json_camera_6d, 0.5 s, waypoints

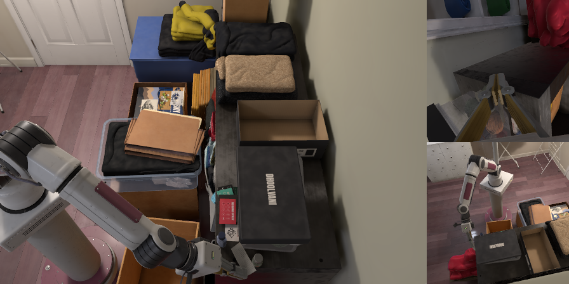R 69 342 938, 71 42 57, -71 41 58, 1. Camera 1958, 0 -58 -81
{"arm": {"position": [0.069, 0.342, 0.938], "rotation": [-0.006, 0.812, -0.584, -0.707, 0.409, 0.577], "gripper": 0.001}}

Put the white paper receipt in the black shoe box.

{"arm": {"position": [0.012, 0.245, 0.875], "rotation": [-0.023, 0.806, -0.592, -0.711, 0.403, 0.577], "gripper": 0.000}}
